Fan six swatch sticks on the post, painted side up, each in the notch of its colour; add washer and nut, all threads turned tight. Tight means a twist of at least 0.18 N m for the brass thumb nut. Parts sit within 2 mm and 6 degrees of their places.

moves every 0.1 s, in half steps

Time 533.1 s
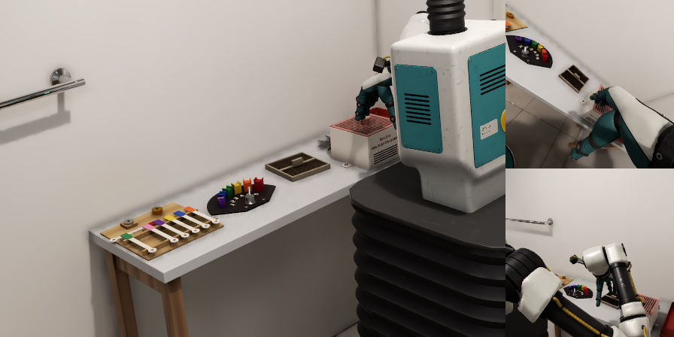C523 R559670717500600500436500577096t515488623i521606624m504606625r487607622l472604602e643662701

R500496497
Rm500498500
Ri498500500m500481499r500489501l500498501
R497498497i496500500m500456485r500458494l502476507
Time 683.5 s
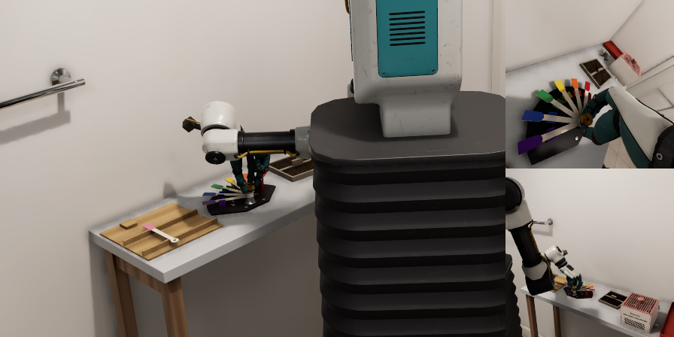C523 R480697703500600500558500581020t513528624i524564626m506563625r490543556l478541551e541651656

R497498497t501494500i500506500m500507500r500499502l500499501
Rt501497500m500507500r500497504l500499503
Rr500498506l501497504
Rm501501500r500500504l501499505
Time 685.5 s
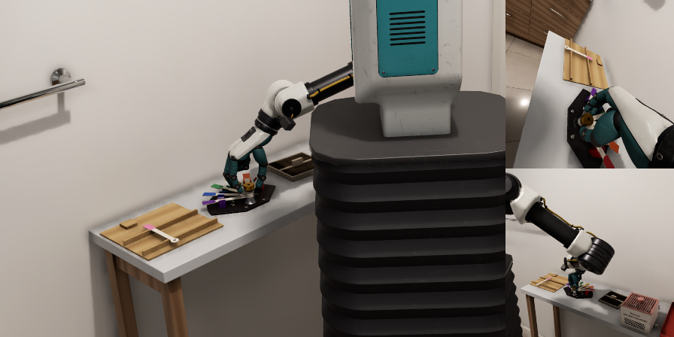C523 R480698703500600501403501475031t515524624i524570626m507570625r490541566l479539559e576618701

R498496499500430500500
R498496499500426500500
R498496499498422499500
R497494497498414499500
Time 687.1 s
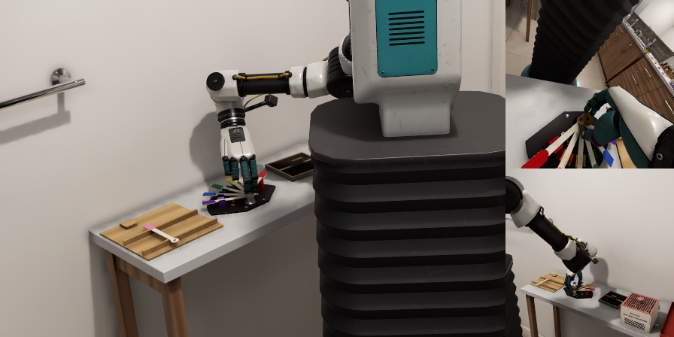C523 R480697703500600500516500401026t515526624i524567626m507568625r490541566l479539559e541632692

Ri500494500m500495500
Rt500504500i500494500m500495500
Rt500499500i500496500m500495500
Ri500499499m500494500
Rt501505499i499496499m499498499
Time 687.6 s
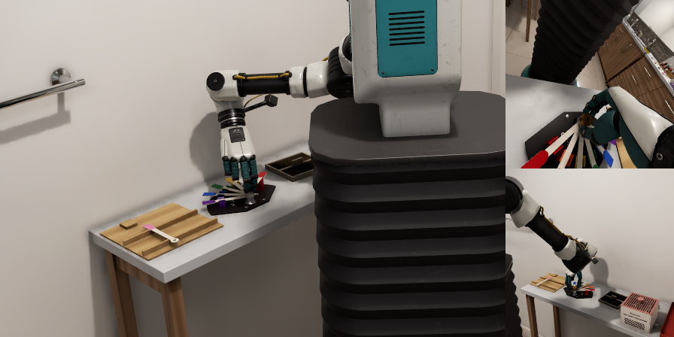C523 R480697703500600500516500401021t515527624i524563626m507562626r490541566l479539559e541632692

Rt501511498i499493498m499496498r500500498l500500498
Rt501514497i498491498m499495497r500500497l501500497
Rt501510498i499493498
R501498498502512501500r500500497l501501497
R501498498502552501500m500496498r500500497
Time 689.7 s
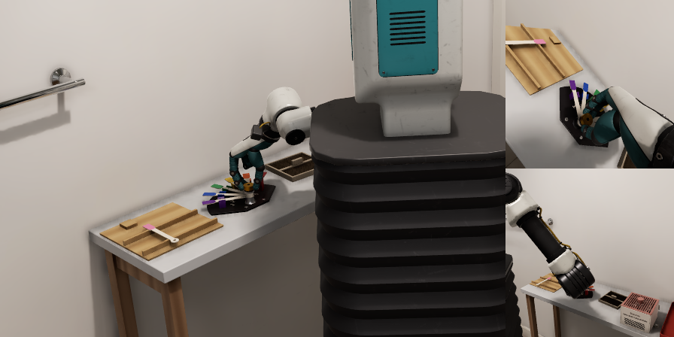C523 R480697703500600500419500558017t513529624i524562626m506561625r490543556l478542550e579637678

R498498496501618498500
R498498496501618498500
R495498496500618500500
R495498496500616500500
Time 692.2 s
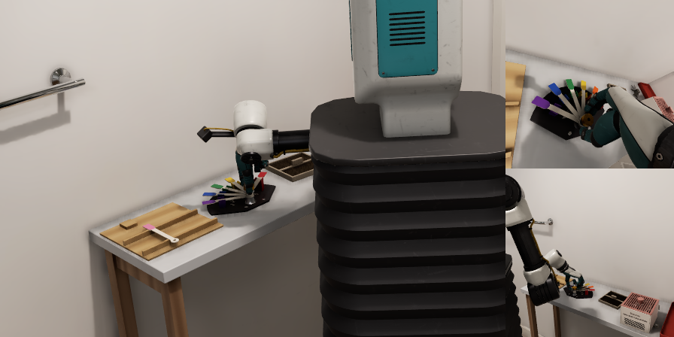C523 R480698703501600500483500599031t515524624i524570625m506570625r490539565l479539559e562650659

R501498498499384502500
R498496499499384502500
R500496497499384502500
R498496499500382503500
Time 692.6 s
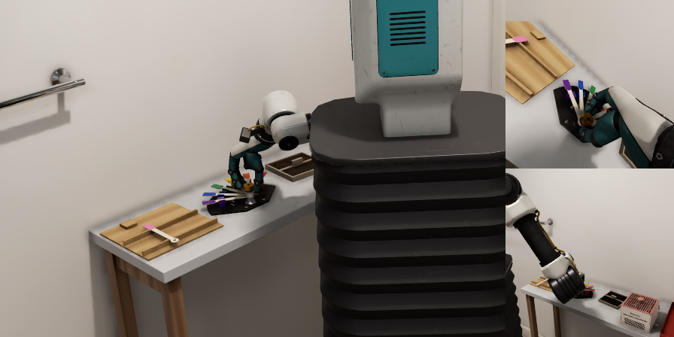C523 R480698703501600500418501558031t515524624i524570625m506570625r490540565l479539559e579637678

R498496499500394503500
R498496499499412502500
R497496497500422500500
R497496500500428500500
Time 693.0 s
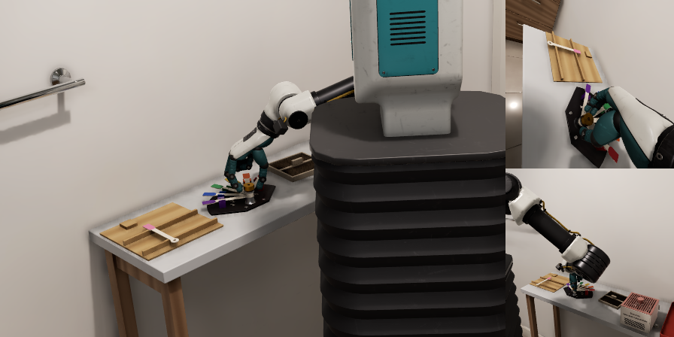C523 R480698702500600501400500496031t515524624i524570625m506570625r490540565l479539559e579622696

R497496500500432500500
R499496502498432499500
R498496499498430499500
R498496499500426500500
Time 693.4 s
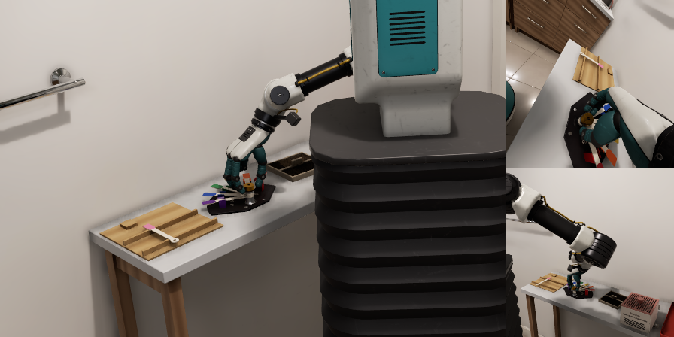C523 R480698703500600501412501452031t515524624i524570625m506570625r490540565l479539559e571615704

R497496497500420500500
R497496497500414500500
R498496496498402499500
R500496497500394500500
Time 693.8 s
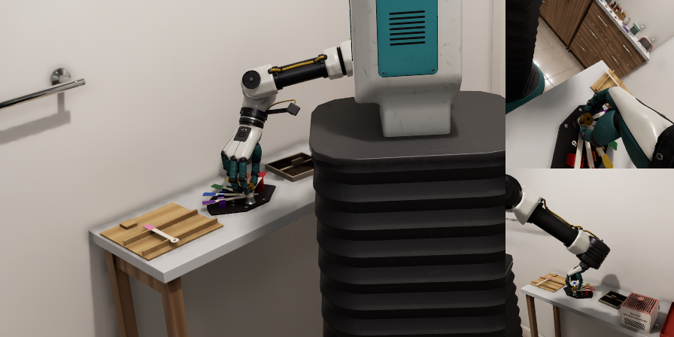C523 R480698703500600501454500411031t515524624i524570625m506570625r490540565l479539559e559622701

R498496499500386500500
R498496499501400498500
R498496496500440497500
hold
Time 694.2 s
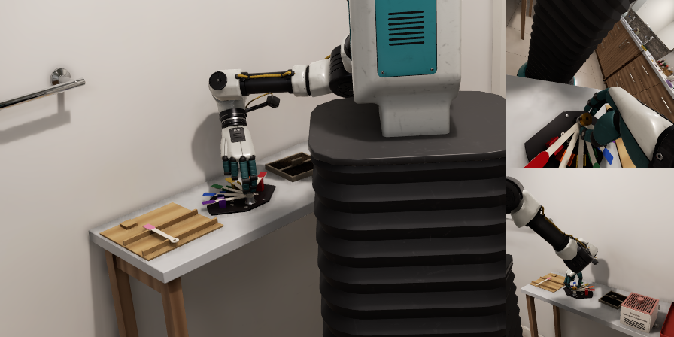C523 R479697703499600499515499401031t515524624i524570625m506570625r490540565l479539559e542631692

hold
hold
hold
hold
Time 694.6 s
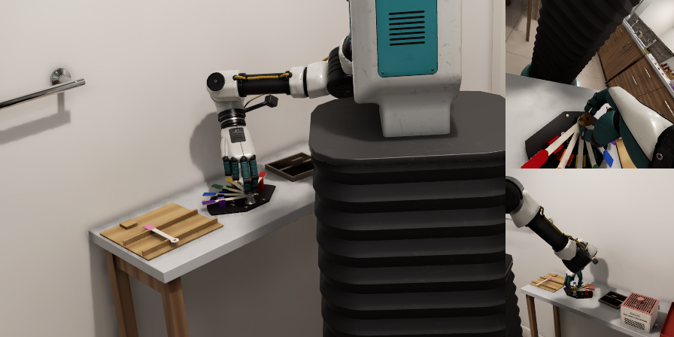C523 R480697703500600499516500401031t515524624i524570625m506570625r490540565l479539559e541632692

Rt500504500i500496500m500495500
hold
Rt500504500i500496500m500495500
Rt500504500i500496500m500495500
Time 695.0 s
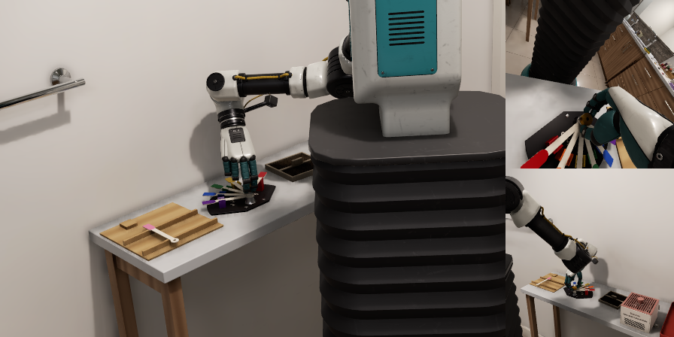C523 R480698703500600500516500401023t515527624i524565625m506565625r490540565l479539559e541632692

Ri500496500m500495500
Rt500499500i500496500m500495500
Rt501503499i499499500m500498499
Rt501512497i499496498m500495497r500500498l500500499
Rt502520494i499493497m500492496r500500497l500500497
Rt502522493i499491497m500491496l501500497
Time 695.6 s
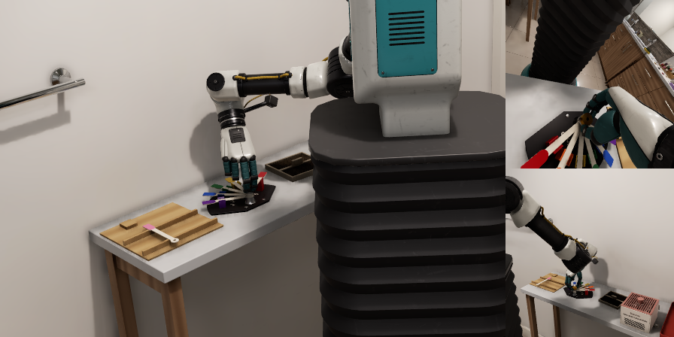C523 R480698703500600500516500401018t514529624i524563625m506562625r491540564l478540558e541632692

R501496498501516498500m499490496r500500497
R501498498501556498500t503520494i498490498r500500497l501501498
R503498497502594501500i498490497l500500498
R504496498500610503500r499500497l500500498
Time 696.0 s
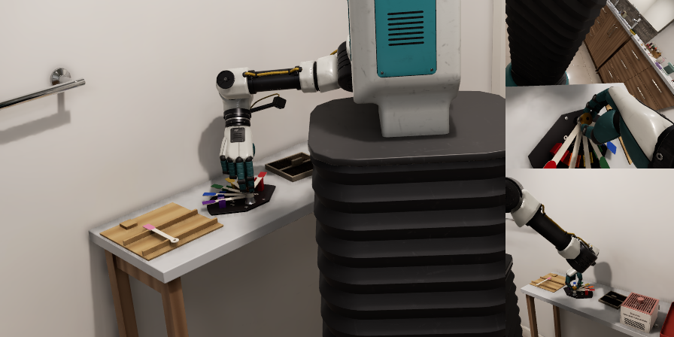C523 R480698703500600501483501401016t515530624i524563625m506561625r491540560l479540555e550628697

R503496497499608502500l500500498
R501498498499598502500
R501498496500588500500r500501498l500501498
R501498496500582500500
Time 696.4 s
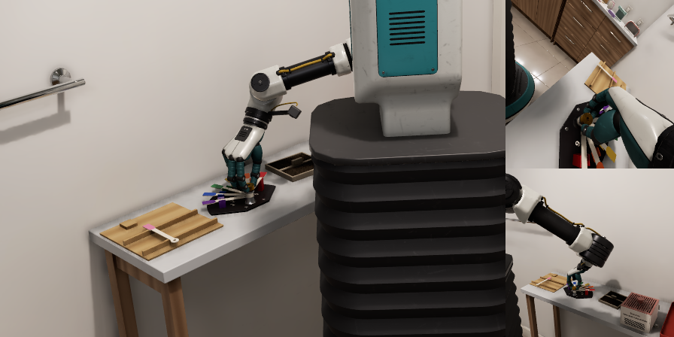C523 R480698703501600501426501433016t514530624i524563625m505561625r490540558l478540553e567617704

R501498496500576500500
R501498496500570503500r500501499l500501499
R500498494500568503500
R500496494502570501500
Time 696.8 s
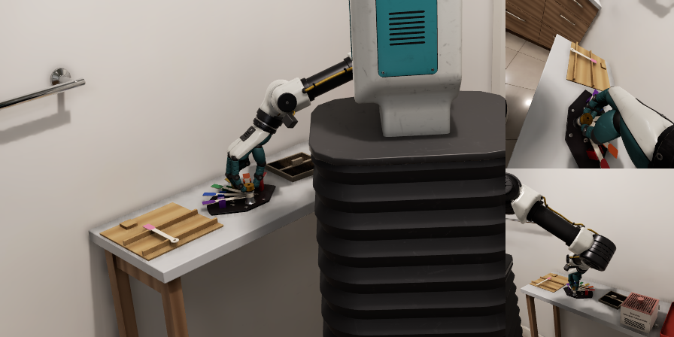C523 R480698703500600500403500477016t514530624i524563625m505561625r490541556l478542551e576617701

R498496496500572500500r500502499
R498498496500574500500
R498498496500586500500
R498498496502602501500
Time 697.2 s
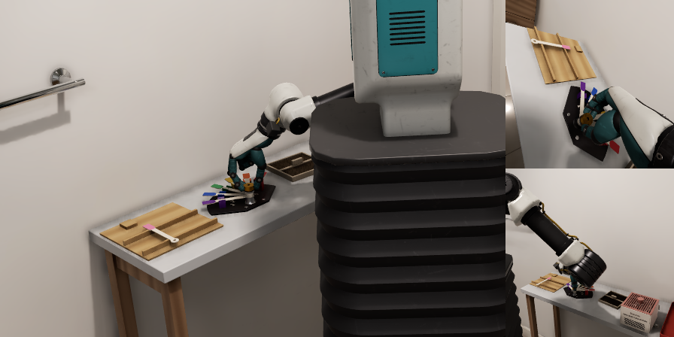C523 R480698703500600499404500527017t514530624i524563625m505561625r490543556l478542551e581629688

R498498496502612501500
R497498495501614498500
R495498496501616498500
R495498496501618498500t506519494m500489495
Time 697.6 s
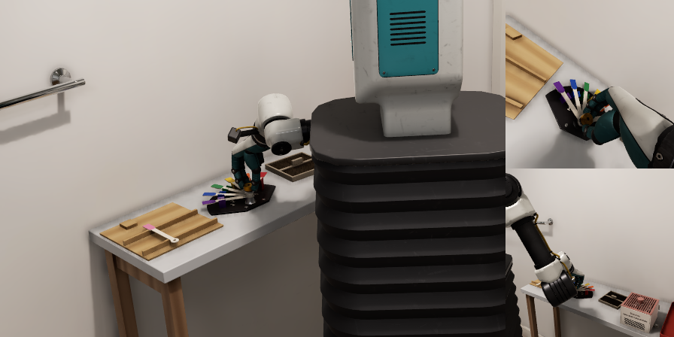C523 R480698703500600500449500586017t511530624i524562625m505562626r490543556l478542551e572645666

R496498499501618498500
R496498499500618497500t509520494
R497498497500616497500
R498496496500614497500
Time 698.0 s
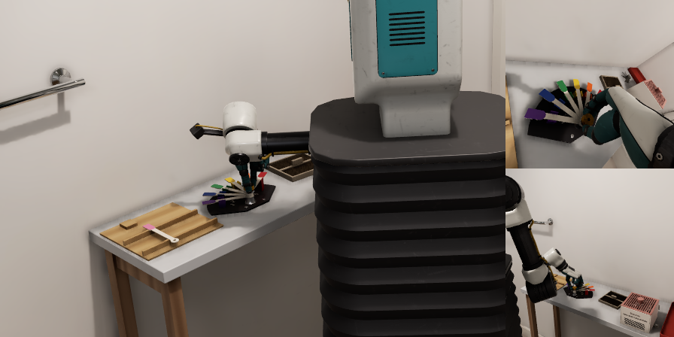C523 R479698703499600500526500597016t511531624i524560624m506563626r490543556l478542551e551651656

R500496497501582498500t510519494i498493498
hold
R502496494500510500500m500486494
hold
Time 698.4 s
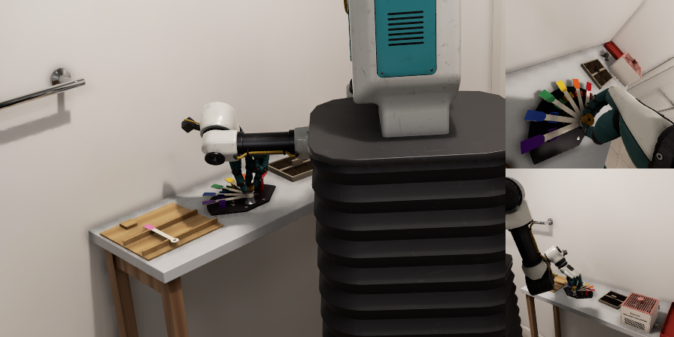C523 R479698703500600501558500581016t512531624i524561625m506564626r490543556l478542551e541651655

hold
Rt506512497i498495499m500491497
Rt501502500i500499500m500498500
Rt500498500i500502500m500502500
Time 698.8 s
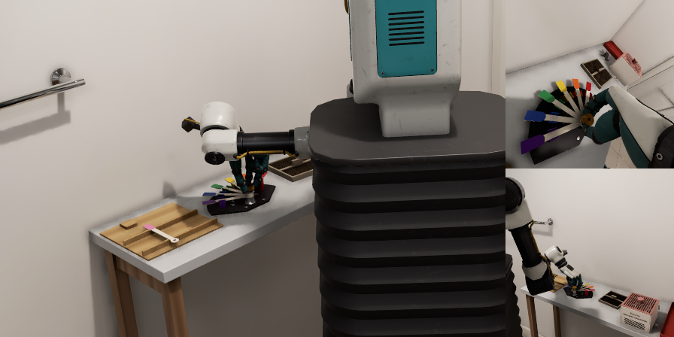C523 R479697703499600501558500581018t511530624i525561625m506565627r490543556l478542551e541651655

Rt500496500i500504500m500503500
R503498497t501494500i500507500m500505499r500499501l500499501
R501498498t502495500i499507500r500499502l500500503
Rt503497500r500498506l500499504
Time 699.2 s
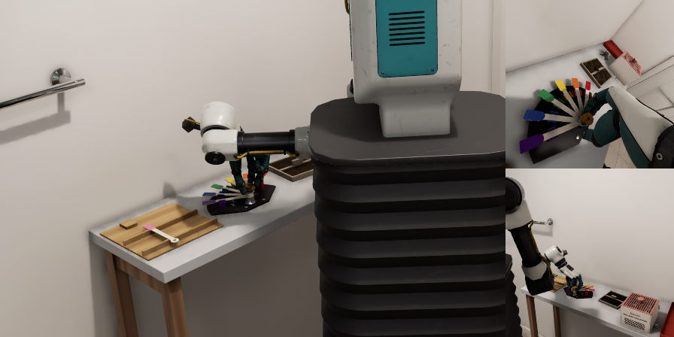C523 R480698703500600500559500581030t513525624i524570625m506570626r490542557l478541553e541651655

Ri499502500r500499504
R498496499500486500500m500499500r500497504l501498505
R498498499500452500500i500499500m500499500r500498503l501498503
R501498498500422500500r500499503l501499503
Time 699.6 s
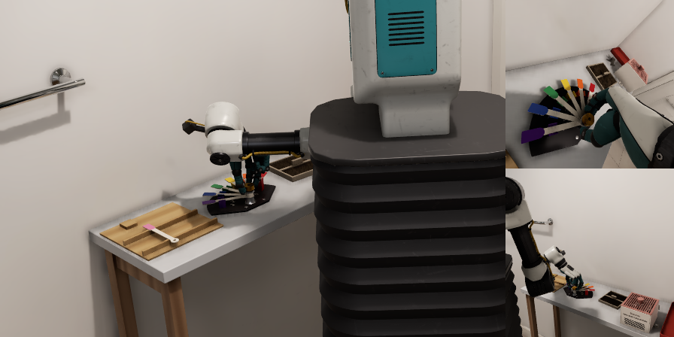C523 R479698703500600500542500591031t514524624i524570625m506570626r490539563l479539558e544651655

R504498498500406500500
R503496497502404501500r500500502l500500501
R501496498502404501500r500500502l500500501
R501496498502404501500r500501501
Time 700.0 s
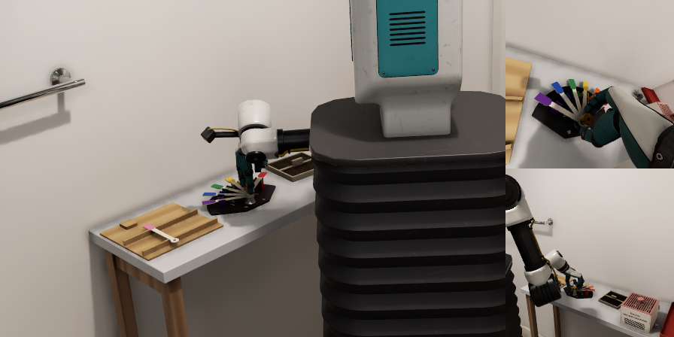C523 R480698703500600500478500597031t514524624i524570625m506570626r490539565l479539559e562650659

R501496498500406500500r500501501
R500496497500418500500
R498496499499452502500
hold
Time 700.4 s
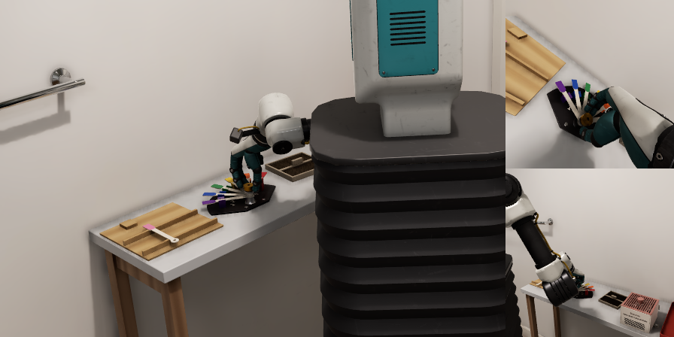C523 R480697703500600500437500578031t514524624i524570625m506570626r490540566l479539560e575643670

R497498497
hold
hold
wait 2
R500498500
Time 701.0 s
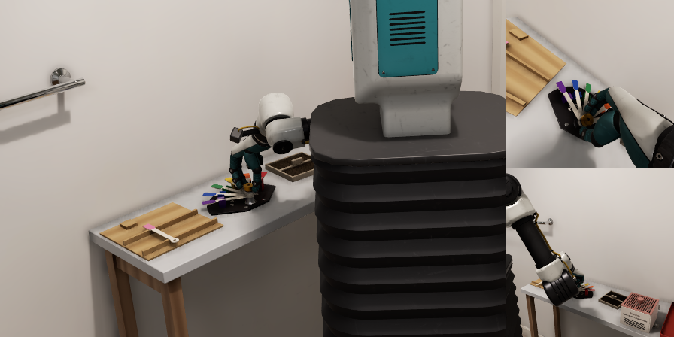C523 R480698703500600500437500578031t514524624i524570625m506570626r490540566l479539560e575643670

hold
R498498499
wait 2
R498498499t501502501i500496500m500496500
Rt501504501i500495500m500494500
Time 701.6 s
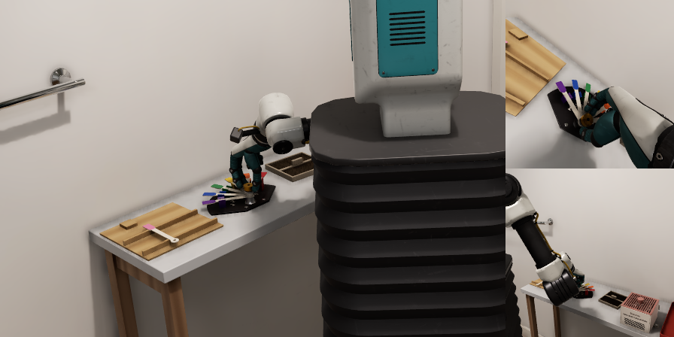C523 R480698703500600500437500578029t515524624i524569625m506569626r490540566l479539560e575643670

Rt500504500i500495500m500494500
R498498499t500506500i500495500m500494500
Rt500506500i500495500m500494500
Rt500500499i500495500m500499499
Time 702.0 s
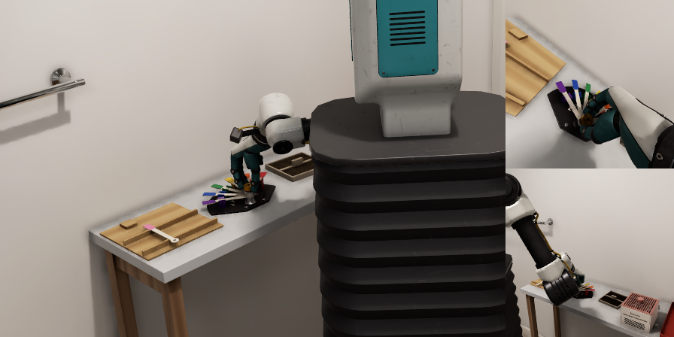C523 R480698703500600500437500578020t515528625i524563626m506563626r490540566l479539560e575643670

Rt500504499i500498500m500497499
Rt501513496i499495498m500493497r500500499l500500499
Rt502521494i498492497m499489496r500500497l501500497
Rt502521494i498492497
Rr500500497l501501497
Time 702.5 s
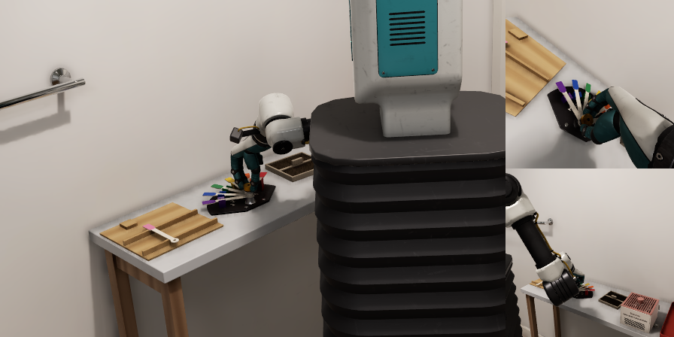C523 R480698703500600500437500578017t515529624i524561625m506562626r491540563l479539557e575643670

R498498499501528498500t501520494i499492497r500500497l501500497
R498498499501564498500m500489495l500500498
R498498499500590500500t502522493i498491497m500488495r500500497l500500498
R497498500500596500500t504523493i498491497l500500498
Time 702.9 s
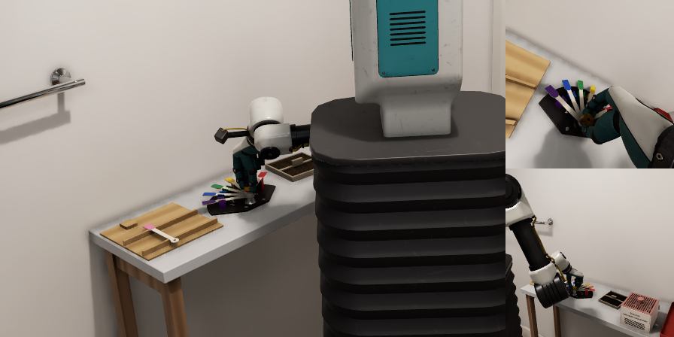C523 R480698703500600500468500595016t511530624i524560625m506562626r491540560l479539554e567648662

R497498500501596498500t507522493r499500497l500501498
R498498499501596498500t511522493m499487494r499501498l500501498
R500496497500596500500t514522493
R497496497500594500500
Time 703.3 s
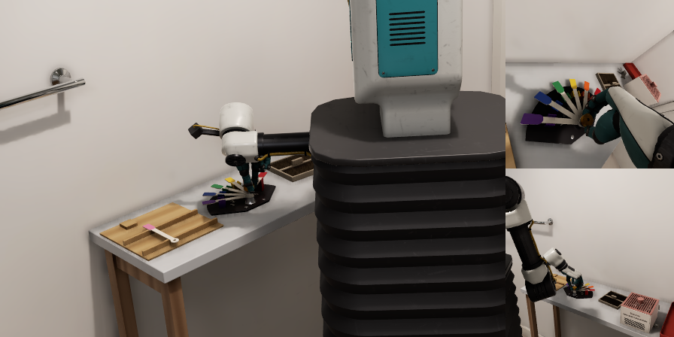C523 R480698703500600500532500595013t506532623i525560625m506559625r490541557l479540552e549651655

R494496498500566500500t517521493i497489496m500491496r500501499l500501499
R490494499500532500500
Rt518519494i497487495m500494498r500501499
R487494503t510518494i498490496m500493497r500502499
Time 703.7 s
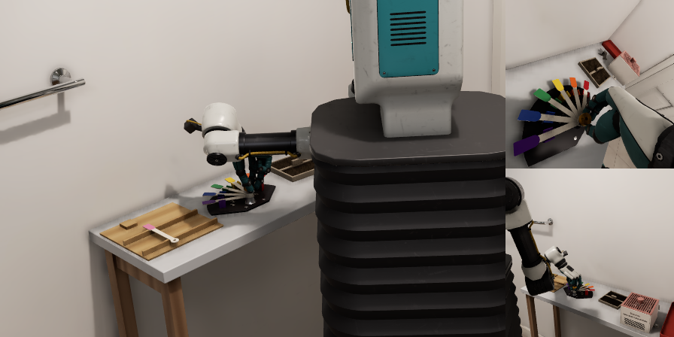C523 R481698702501600500559499581009t507535623i524561625m506557624r490541557l478541551e541651655

hold
Rt510516495i498491497m500495497r500501500
Rt510505499i499498499m500502500r500498502l500499501
Rt509491501i500508500m500512501r500498506l501498506
Rt508485502i500512500m500516501l501498507
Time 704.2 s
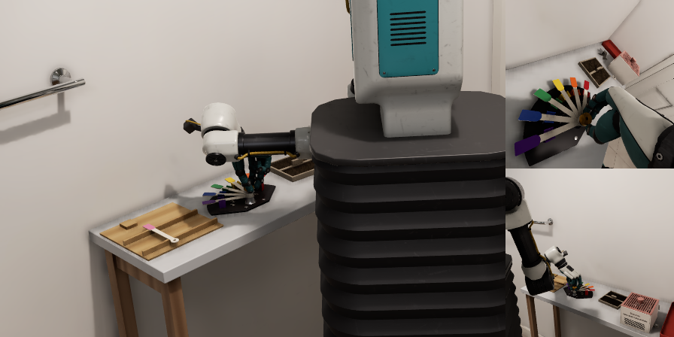C523 R481698702501600500559499580015t506533623i524564625m506561624r490541559l478540553e541651655

Rt510484502i500512500m500515501r500499504
Rt504490501i499506501m500507501r500500502l500500504
Rt501497500i499502500m500502500r500500502l500500502
Rr500500502
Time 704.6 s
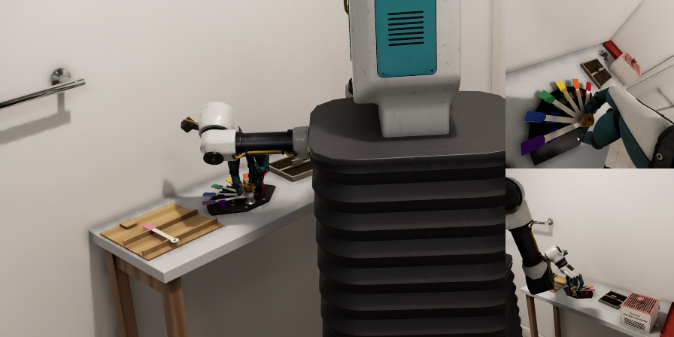C523 R479698703500600500559499581042t516518624i523575626m506575626r490541563l479539559e540651656

Ri500499500r500500502
R500490497r500500502
R500480497
R498468499
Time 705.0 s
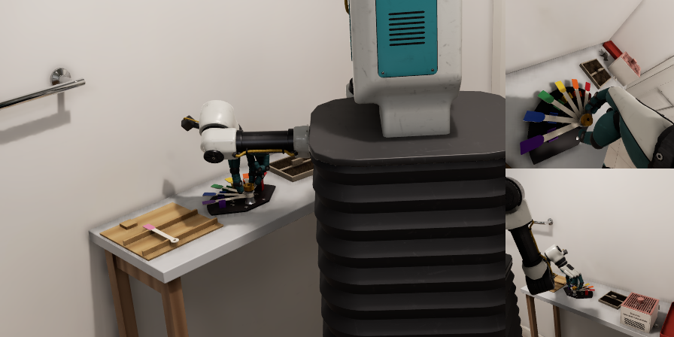C523 R479696703500600500559500581041t515519624i523574626m506575625r490540566l479539560e541651656

R504456495500494500500
R510442488500484500500
R519440477500472500500
R524450468500464500500
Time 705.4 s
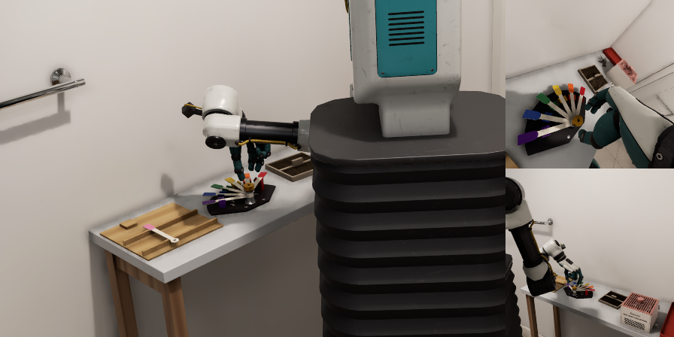C523 R481686701500600500551500586040t515519624i523574626m506575625r490540566l479539560e544651656

R527464468500462500500
R520476473500468500500
R513484482500476500500
R506490490500486500500
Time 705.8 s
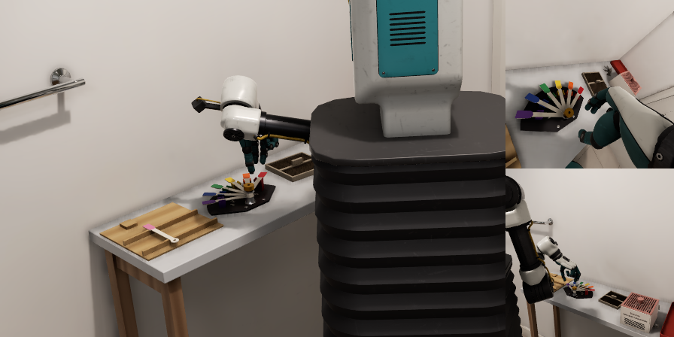C523 R485681696500600500530500595040t515519624i523574626m506575625r490540566l479539560e553652653

R504494493
R501496496500498500500
hold
hold
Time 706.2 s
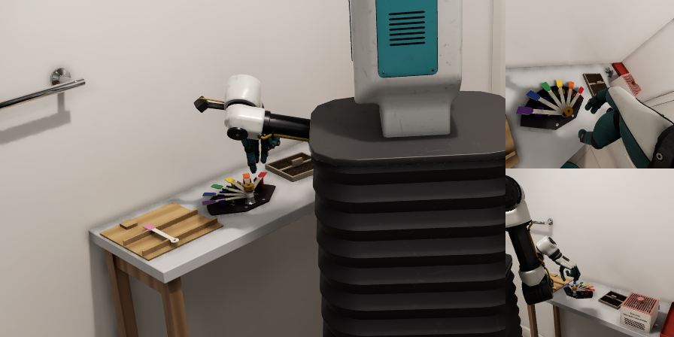C523 R486681695500600500527500596040t515519624i523574626m506575625r490540566l479539560e555652653

hold
hold
hold
hold
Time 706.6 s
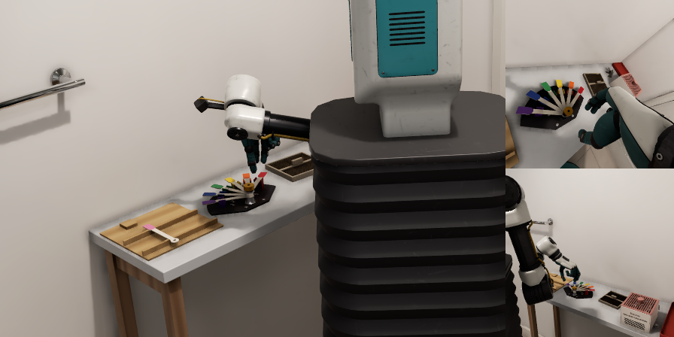C523 R486681695500600500527500596040t515519624i523574626m506575625r490540566l479539560e555652653

hold
hold
hold
hold
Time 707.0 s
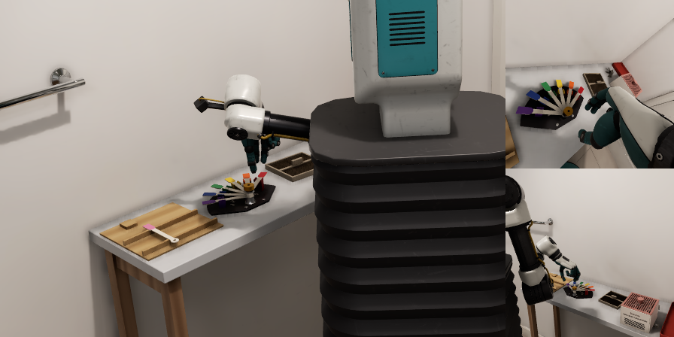C523 R486681695500600500527500596040t515519624i523574626m506575625r490540566l479539560e555652653

done
